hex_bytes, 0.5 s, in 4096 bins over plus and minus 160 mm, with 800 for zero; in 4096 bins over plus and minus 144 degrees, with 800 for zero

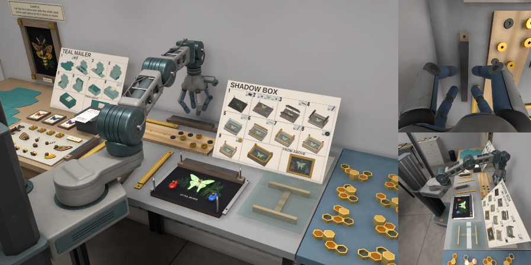R -45 753 1578, 0 100 0, -96 0 -28, 50, tips 0 -34 158, 35 0 158, 0 34 157, -35 0 158. Base. Camera 846, -2 48 88, 100 4 0

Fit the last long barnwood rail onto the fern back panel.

80280191E800800800B0F800800800800800800800800800800800800800800800
